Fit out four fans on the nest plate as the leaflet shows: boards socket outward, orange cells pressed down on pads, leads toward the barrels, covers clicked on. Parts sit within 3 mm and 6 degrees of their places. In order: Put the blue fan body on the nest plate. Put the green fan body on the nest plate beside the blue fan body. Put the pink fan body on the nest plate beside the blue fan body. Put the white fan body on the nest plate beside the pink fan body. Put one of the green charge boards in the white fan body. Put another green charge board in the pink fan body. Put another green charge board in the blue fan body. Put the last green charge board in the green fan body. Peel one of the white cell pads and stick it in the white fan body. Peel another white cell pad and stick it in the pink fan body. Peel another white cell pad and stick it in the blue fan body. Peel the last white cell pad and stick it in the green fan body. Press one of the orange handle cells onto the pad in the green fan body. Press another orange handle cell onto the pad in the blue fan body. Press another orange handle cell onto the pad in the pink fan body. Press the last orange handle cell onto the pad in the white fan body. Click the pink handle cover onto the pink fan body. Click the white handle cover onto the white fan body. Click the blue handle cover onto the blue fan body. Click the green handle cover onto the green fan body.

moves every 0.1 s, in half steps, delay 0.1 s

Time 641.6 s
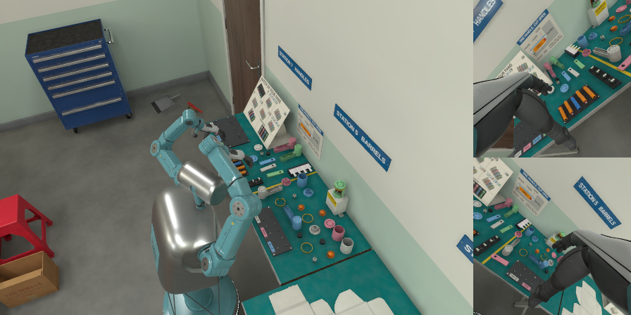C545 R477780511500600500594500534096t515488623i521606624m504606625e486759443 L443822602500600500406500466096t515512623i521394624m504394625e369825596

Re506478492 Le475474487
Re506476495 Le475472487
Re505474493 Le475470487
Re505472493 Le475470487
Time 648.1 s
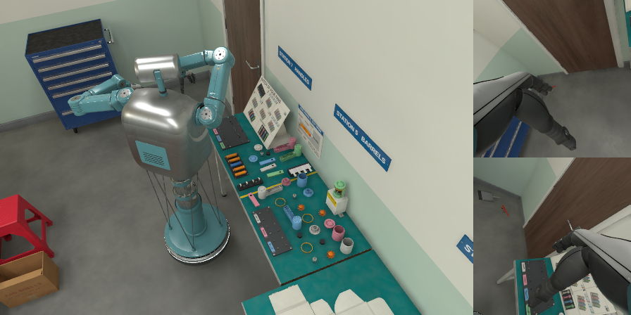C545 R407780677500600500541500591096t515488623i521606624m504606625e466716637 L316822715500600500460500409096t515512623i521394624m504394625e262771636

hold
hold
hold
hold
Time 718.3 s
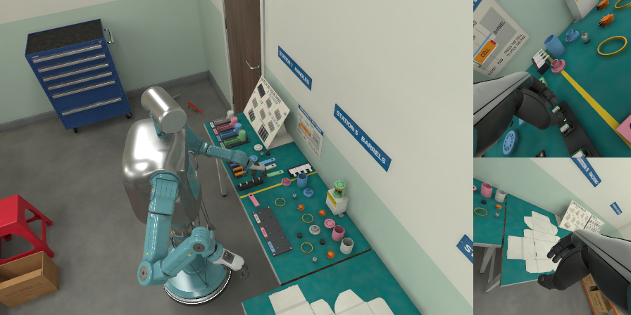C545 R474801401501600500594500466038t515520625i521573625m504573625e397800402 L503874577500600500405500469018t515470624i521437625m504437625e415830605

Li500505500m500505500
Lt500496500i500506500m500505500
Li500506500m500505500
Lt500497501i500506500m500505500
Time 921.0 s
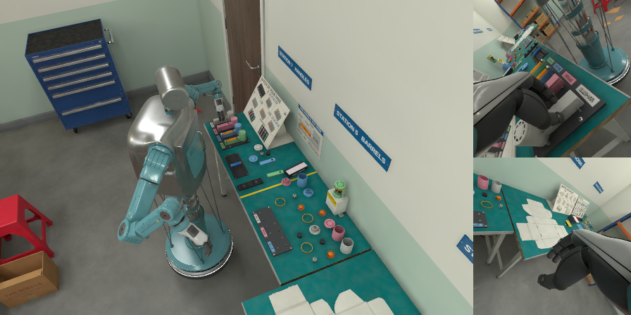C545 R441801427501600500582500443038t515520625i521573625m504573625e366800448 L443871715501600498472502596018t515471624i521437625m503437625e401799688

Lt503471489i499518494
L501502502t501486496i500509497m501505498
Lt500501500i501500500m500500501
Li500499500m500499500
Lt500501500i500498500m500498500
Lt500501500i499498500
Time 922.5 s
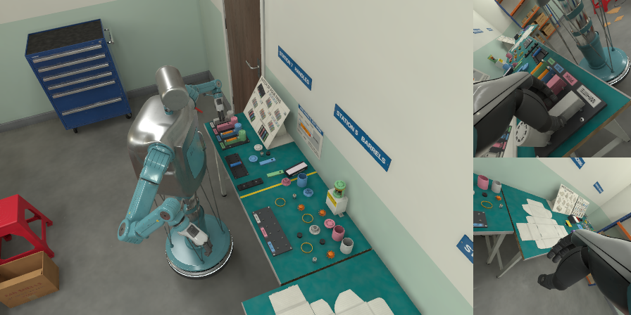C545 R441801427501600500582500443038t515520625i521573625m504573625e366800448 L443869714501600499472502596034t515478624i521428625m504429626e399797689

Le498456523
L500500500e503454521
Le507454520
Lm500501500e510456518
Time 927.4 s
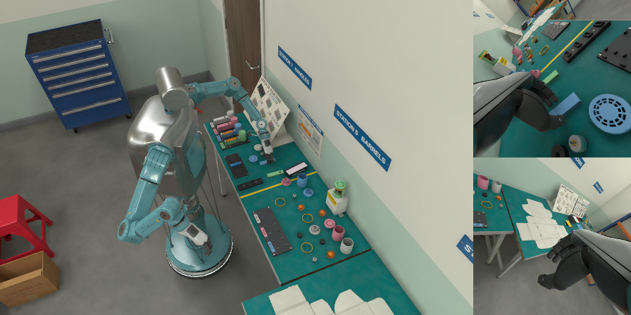C545 R441801427501600500582500443038t515520625i521573625m504573625e366800448 L517877616500600500465501594030t515476624i521431626m504431625e469782672

L500512500
L500512500
L500510500e505502493
Le505498496
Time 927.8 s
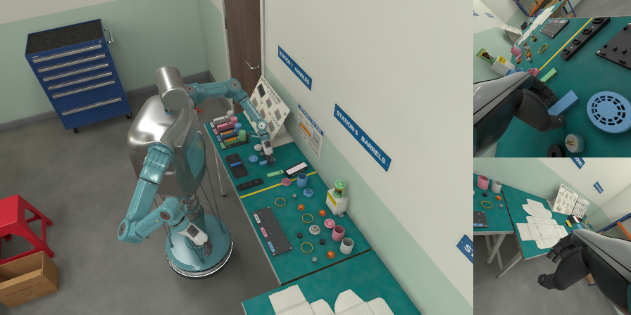C545 R441801427501600500582500443038t515520625i521573625m504573625e366800448 L517880616500600499465501594030t515476624i521431626m504431625e469784671

L500500500
hold
hold
hold
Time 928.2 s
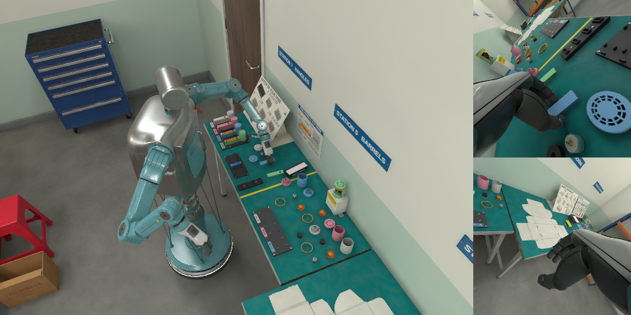C545 R441801427501600500582500443038t515520625i521573625m504573625e366800448 L517880616500600499465501594030t515476624i521431626m504431625e469783671

hold
Li500500499
Lt500496500i500505499m500504500e494506502
Li500505500m500505500
Lt500496500m500505500
L500500500500502500500t500496500i500504500m500505500
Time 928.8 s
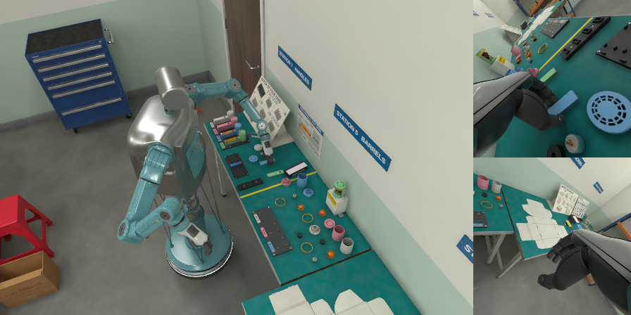C545 R441801427501600500582500443038t515520625i521573625m504573625e366800448 L517880616500600500465501594023t515473624i521435625m504435625e469784671

Lt500501500i500505500m499500500
Lt501492498i500506498m500503499
Lt502480494i499512496m500506497
Lt503469488i499517493m501510496
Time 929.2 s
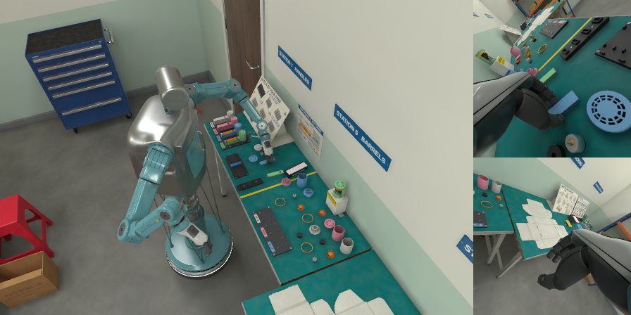C545 R441801427501600500582500443038t515520625i521573625m504573625e366800448 L517880616500600500466501594021t515473624i521437625m504436625e469784671

L500494500i499518493
L500482500t503470489i499519493m500510496
L498464501m500511496
L491444505503500500500
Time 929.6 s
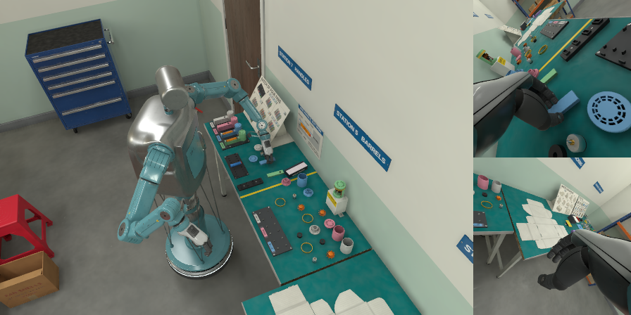C545 R441801427501600500582500443038t515520625i521573625m504573625e366800448 L517877616500600500466501594019t515471624i520437625m504437625e469781673

L479428513504500502500
L457426524505500503500
L435438535507500505500
L420458545505500503500e432470562
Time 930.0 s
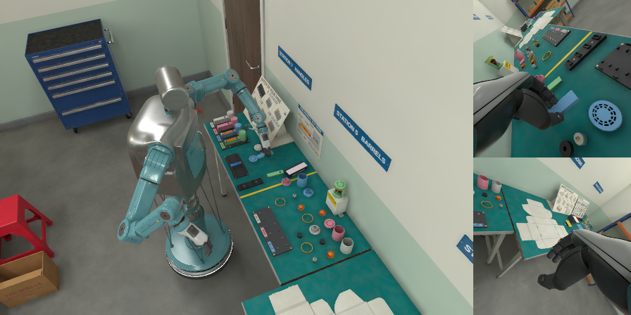C545 R441801427501600500582500443038t515520625i521573625m504573625e366800448 L510863620500600503466497594018t515470624i520437625m504437625e464767682

L413478552505500503500e415494563
L411492556505500503500
L414498559505500503500
L416502562505500503500
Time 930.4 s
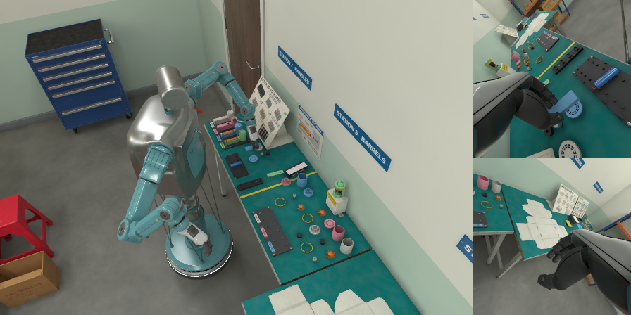C545 R441801427501600500582499443038t515520625i521573625m504573625e366800448 L494858629498600506466493594018t515470624i520437625m504437625e450766691

L421500568505500503500
L428500576505500503500
L433502582505500503500
L439502585505500503500
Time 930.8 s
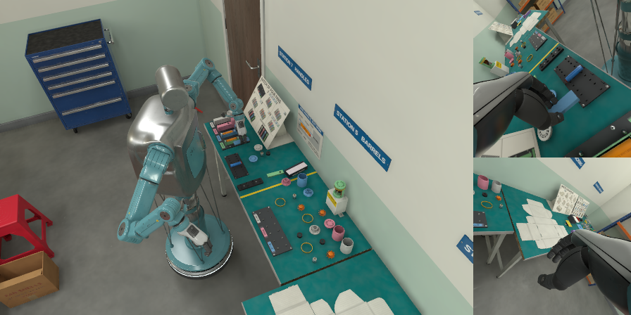C545 R441801427501600500582500443038t515520625i521573625m504573625e366800448 L477858644497599510466489593018t515470624i520437625m504437625e430764699

L444502588504500502500
L448504593505500503500
L452510592505500503500e436492500
L456524586507500502500e451502498
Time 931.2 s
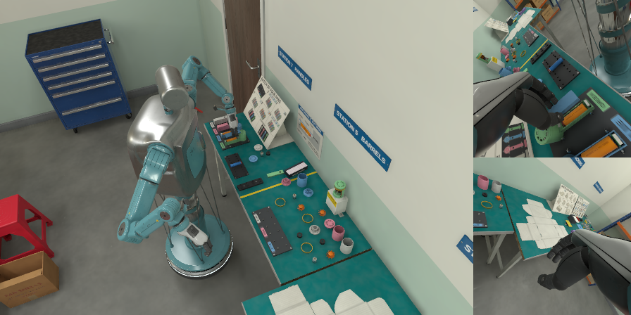C545 R441801427501600500582500443038t515520625i521573625m504573625e366800448 L464859663495599514466486593018t515470624i520437625m504437625e412760701

L462536572507500502500
L478542545
L491536521
L500520506e521500500
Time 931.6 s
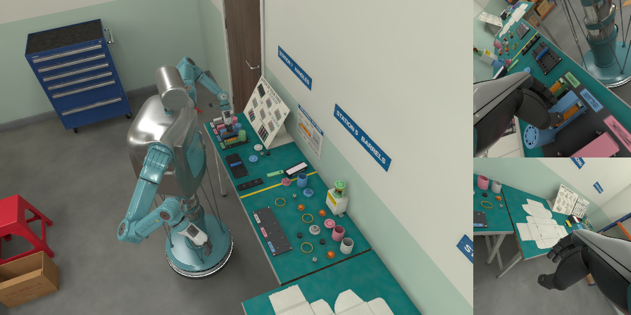C545 R441801427501600500582500443038t515520625i521573625m504573625e366800448 L456866678494598517466482592018t515470624i520437625m504437625e408762700

L500506500503500500500
hold
L500500500
L500500500498500501500
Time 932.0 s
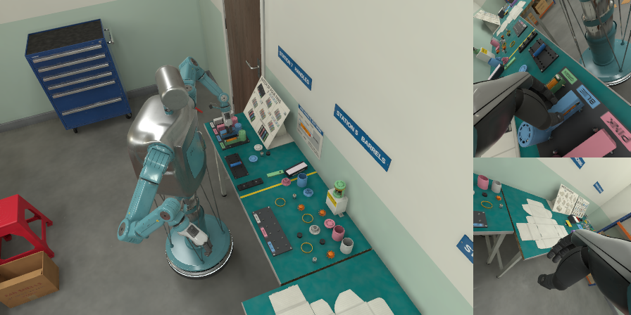C545 R441801427501600500582500443038t515520625i521573625m504573625e366800448 L456868679494598518466481592018t515470624i520437625m504437625e409761700

L504502499495502504500
L506504498494502505500
L504506499497502503500e518502503
L500506500e515496503
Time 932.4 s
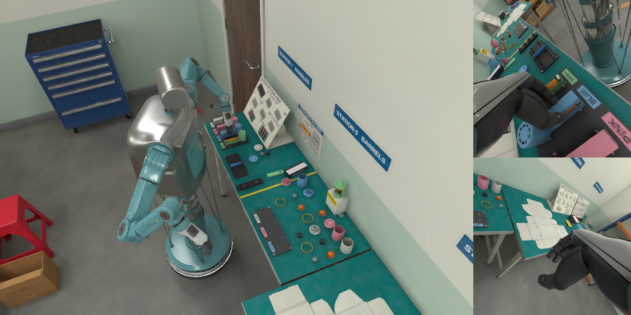C545 R441801427501600500582500443038t515520625i521573625m504573625e366800448 L457869678491598515467483593018t515470624i520437625m504437625e412762701

L498506501t502471488i500520492e513496502
Re499500498 L498504501e510496499
L498502504e504496499
L497500508496500498500
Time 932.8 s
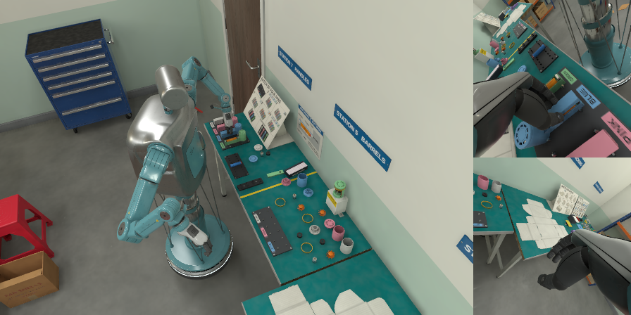C545 R441801427501600500582500443038t515520625i521573625m504573625e366800448 L456870679492598516468483593018t514470624i520437625m504437625e414761701

L497500508486500496500
L498502507479500494500
L497506505477500491500
L500506503479500491500
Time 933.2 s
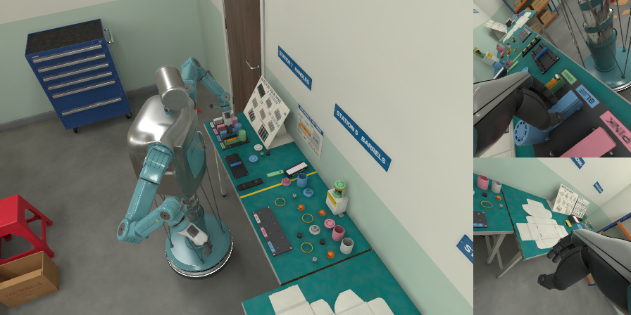C545 R441801427501600500582500443038t515520625i521573625m504573625e366800448 L456870680495600505467494594018t514470624i520437625m504437625e412764700

L501506502
L500506500
L500500500500500500500
hold
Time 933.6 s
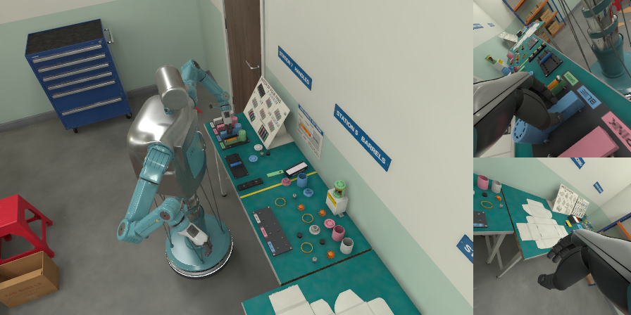C545 R441801427501600500582500443038t515520625i521573625m504573625e366800448 L456871680498600498467502594018t514470624i520437625m504437625e412766700

hold
hold
hold
hold
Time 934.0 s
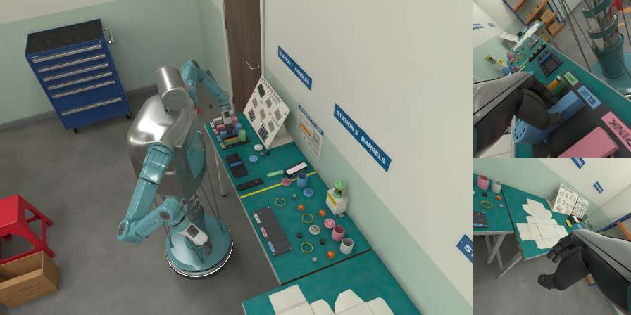C545 R441801427501600500582500443038t515520625i521573625m504573625e366800448 L456871680498600498467502594018t514470624i520437625m504437625e412766700

hold
L500502500
L501506502500502500500
L501508502e516500500
L500512503
L500516503
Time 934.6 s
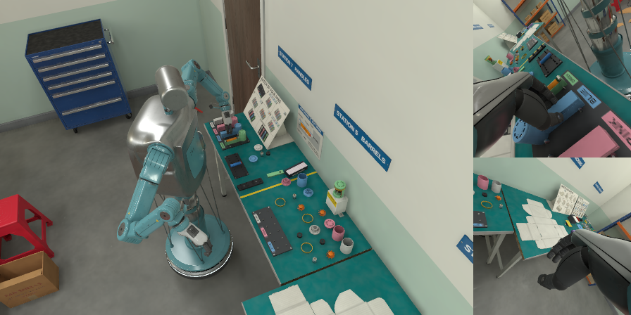C545 R441801427501600500582500443038t515520625i521573625m504573625e366800448 L456871680498600497468502595018t514470624i520437625m504437625e413766700

L500518503
L500520506t504471489
L500522506
L501500502500500500500
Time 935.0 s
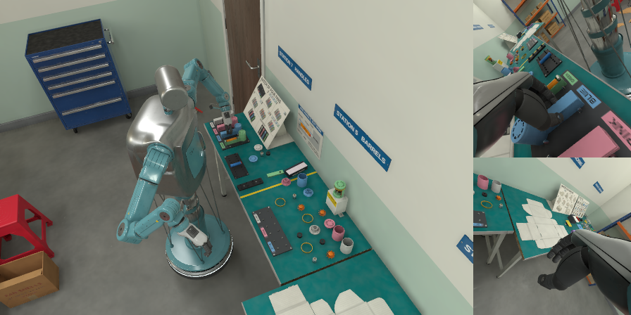C545 R441801427501600500582500443038t515520625i521573625m504573625e366799448 L456872679498600497468502595018t515471624i520438625m504438624e418764700

hold
hold
hold
hold
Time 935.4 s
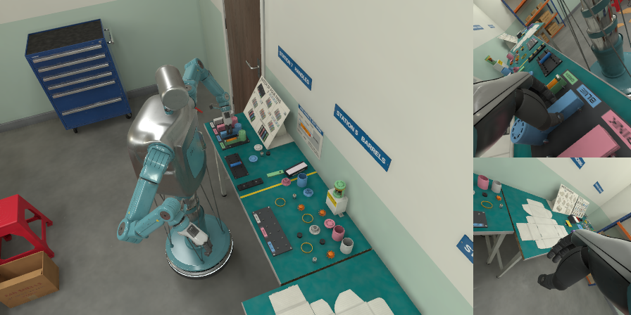C545 R441801427501600500582500443038t515520625i521573625m504573625e366800448 L456872680498600497468503595018t515471624i520438625m504437625e417764700

hold
L498500501t502480494i500512496m500506498
Lt500495499i500503499m500502499
Lt500501500i500499500m500499500
Lt500501500i500499500m500499500
Lt500502500i500498500m500498500
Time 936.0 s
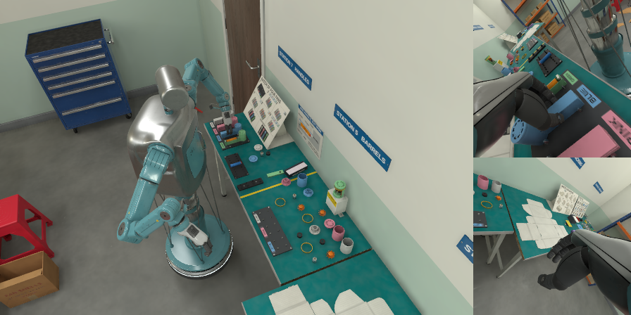C545 R441801427501600500582500443038t515520625i521573625m504573625e366799448 L456872680499600497468503595021t515473624i520437625m504436625e417764700

Lt500502500i500498500m500498500
Lt500505500i500494500m500493500
Li501494500
Lt501503500i501496500
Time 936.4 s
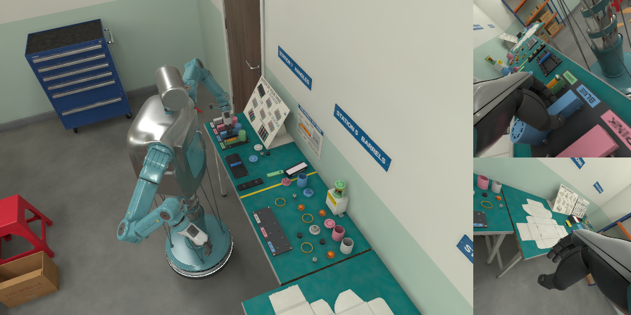C545 R441801427501600500582500443038t515520625i521573625m504573625e366799448 L456872680498600497468502595032t514477624i520431625m504430625e417764700

Lm500499500
L502496499
L500484497
L498474486t500501500i500499500m500499500
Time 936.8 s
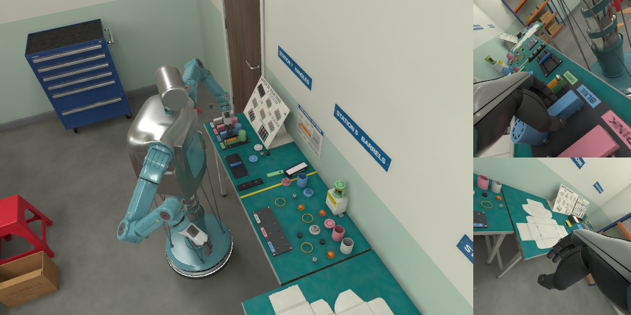C545 R441801427501600500582500443038t515520625i521573625m504573625e366799448 L456871680499600497468502595034t515478624i521429625m504429625e417764700

L496474456
L501482425503502500500
L518490408i500499500
L538498403
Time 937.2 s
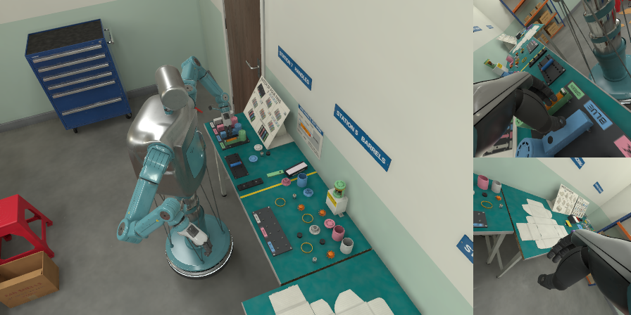C545 R441801427501600500582500443038t515520625i521573625m504573625e366799448 L457867666498600499469501595036t515479624i521428625m504428625e415761701

L552500407
L562500412499502498500
L567500415
L570500419
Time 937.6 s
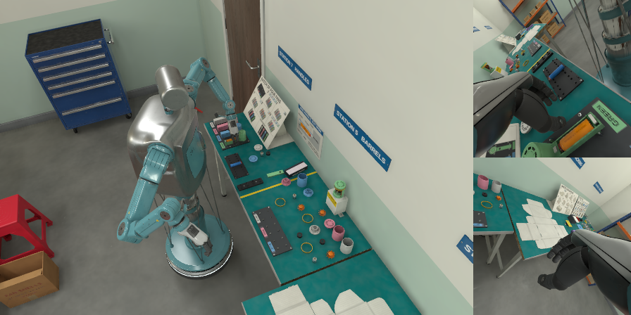C545 R441801427501600500582500443038t515520625i521573625m504573625e366799448 L468867649499600498470501595036t515479624i521428625m504428625e426763700

L574498420
L575498422502502499500
L576500423
L576500423
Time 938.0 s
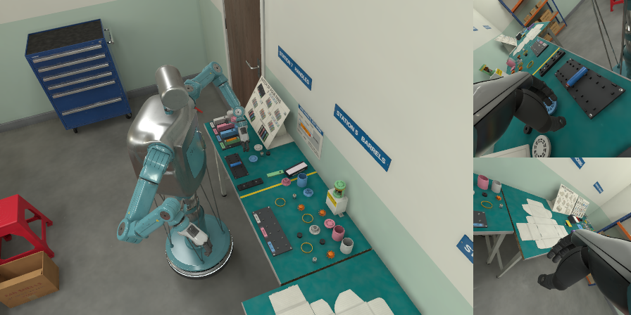C545 R441801427501600500582500443038t515520625i521573625m504573625e366799448 L484867632499600499471501596036t515479624i521428625m504428625e443768694

L575500425e585510445
L575500425e582506439
L578500425502502499500e574510436
L575500425e566516432
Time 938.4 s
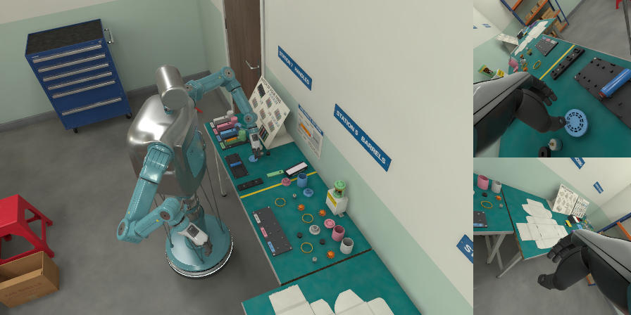C545 R441801427501600500582500443038t515520625i521573625m504573625e366799448 L503867614499600499472500596036t515479624i521428625m504428625e465772680

L575500425e559516431
L575502425500502497500e553520427
L573506426e547526423
L567510431e537530426
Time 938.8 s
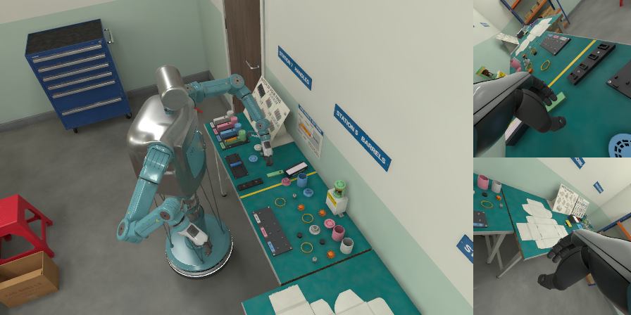C545 R441801427501600500582500443038t515520625i521573625m504573625e366799448 L519867598500600500473500596036t515479624i521428625m504428625e477776664

L549514450e523530441
L530514471e511524461
L514508488e506510482
L503504497
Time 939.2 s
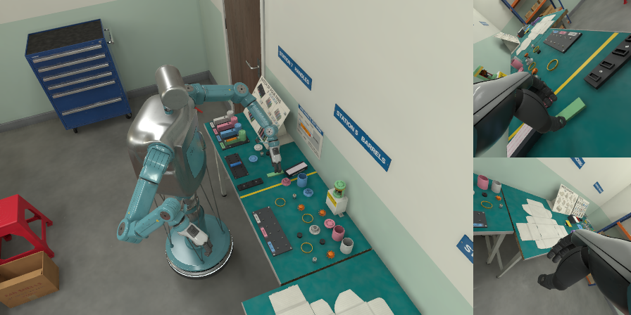C545 R441801427501600500582500443038t515520625i521573625m504573625e366799448 L526870591500600500473500596036t515479624i521428625m504428625e480781655

hold
hold
L498518501
L498536501
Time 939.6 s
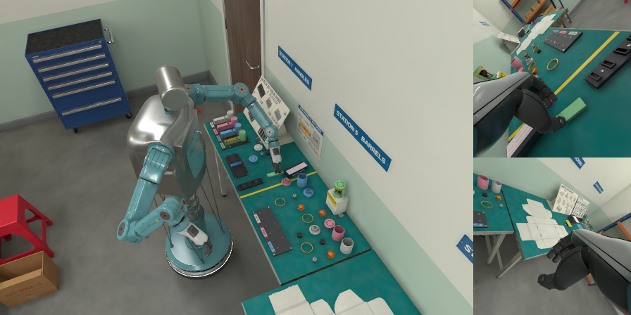C545 R441801427501600500582500443038t515520625i521573625m504573625e366799448 L527871590500600500473500596036t515479624i521428625m504428625e480782654

L498540501
L501532502
L500526500
L498524501
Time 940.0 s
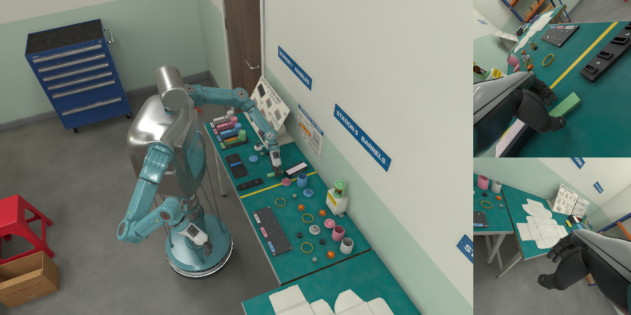C545 R441801427501600500582500443038t515520625i521573625m504573625e366799448 L526879591500600500473500596036t515479624i521428625m504428625e479788652

L500514500
hold
hold
Lt500498500i500502500m500503500
Lt500495500i500504500m500505500
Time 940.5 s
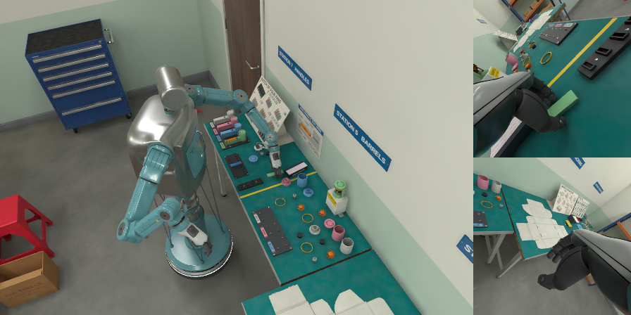C545 R441801427501600500582500443038t515520625i521573625m504573625e366799448 L526880591500600500473500596036t515479624i521428625m504428625e478790651

hold
Li500504500m500505500
Lt500495500i500504500m500505500
Lt500495500i500504500m500505500
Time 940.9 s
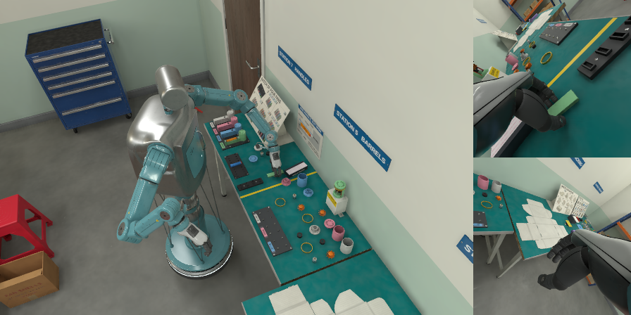C545 R441801427501600500582500443038t515520625i521573625m504573625e366799448 L526880591500600500473500596029t516477625i521433625m504435625e478789651

Lt500494500i500504500m500505500
Lt499493500i500504500m500505500
Lt499493499i500504500m500505500
Lt499497499i500505500m501500500
